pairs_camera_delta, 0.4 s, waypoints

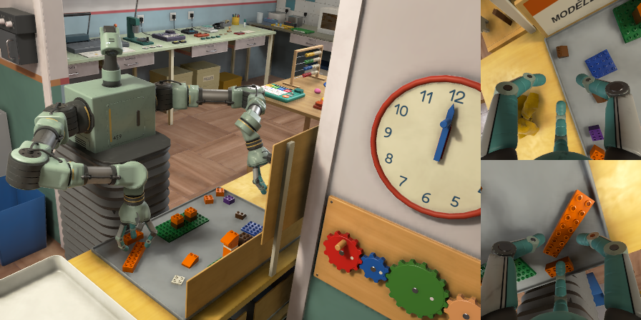R -327 255 1407, -8 89 44, -99 -14 10, 57, tips 0 -37 147, 32 18 146, -31 18 146. L 103 97 1629, 32 93 15, -55 32 -77, 56, tips 0 36 146, 31 -18 146, -31 -18 147. Base. Camera 1723, 8 -90 -44

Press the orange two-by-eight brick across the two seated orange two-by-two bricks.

R: position x=-5 y=+9 z=-3 rotation rx=+0.0 ry=-0.9 rz=-0.4 thumb thumb_x=+0 thumb_y=+0 thumb_z=+0 index index_x=-1 index_y=+0 index_z=+0 middle middle_x=-1 middle_y=+0 middle_z=+0 | L: position x=+0 y=+0 z=+0 grip=+1 index index_x=+0 index_y=+0 index_z=+0 middle middle_x=+0 middle_y=+0 middle_z=+0 | base forward=+0 left=+0 turn_left=+0.0
